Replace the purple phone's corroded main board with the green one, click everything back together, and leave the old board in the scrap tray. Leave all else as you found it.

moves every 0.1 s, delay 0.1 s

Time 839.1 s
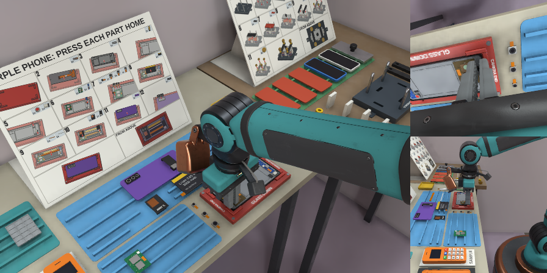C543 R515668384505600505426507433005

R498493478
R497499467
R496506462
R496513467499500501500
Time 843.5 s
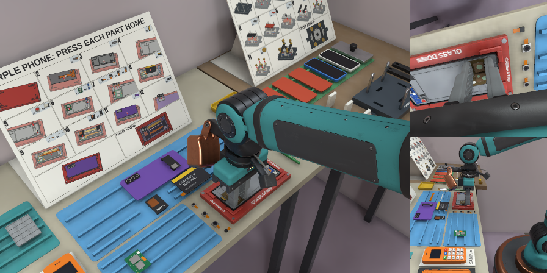C543 R519671388500600500426500432018

hold
R501500499500500500497
hold
R501499499500500500497
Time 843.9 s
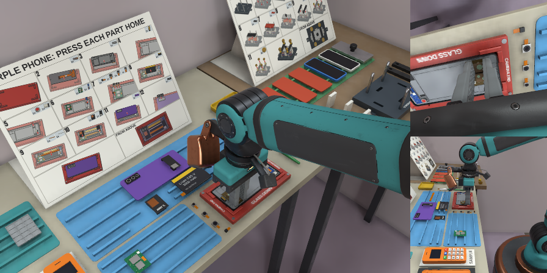C543 R519671388500600500426500432013

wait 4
R501495500
R501491501
R501483508
R502478518
R502476536
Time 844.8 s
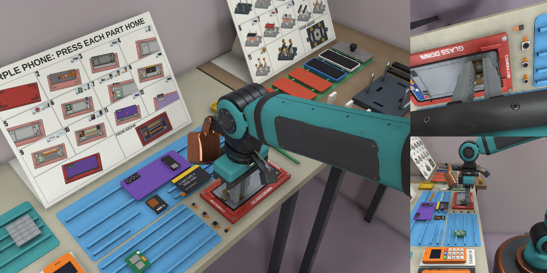C543 R519667390500600500426500432013

R504477552
R505482565
R505486571
R506490573
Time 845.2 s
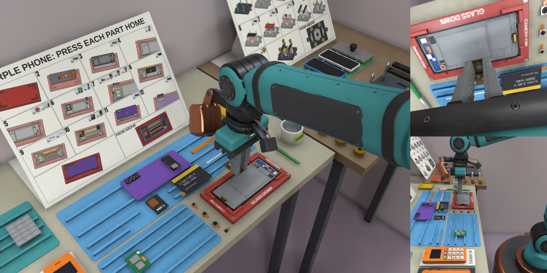C543 R520661407500600499426499432013

R506493574
R506496574
R506498574
R505500574
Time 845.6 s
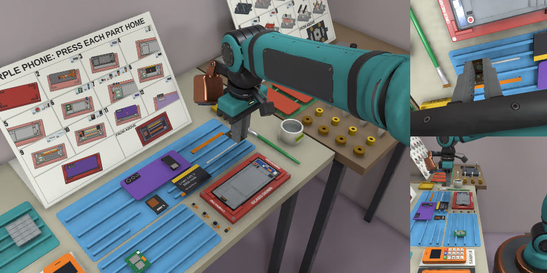C543 R522660430500600499426499432013

R505502574
R505505574
R505508572
R505511565
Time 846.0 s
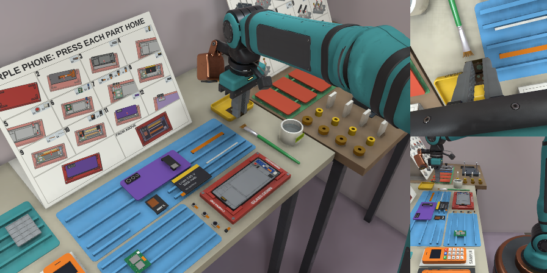C543 R524661454500600499426499433013

R504513554
R503514538
R502514523
hold
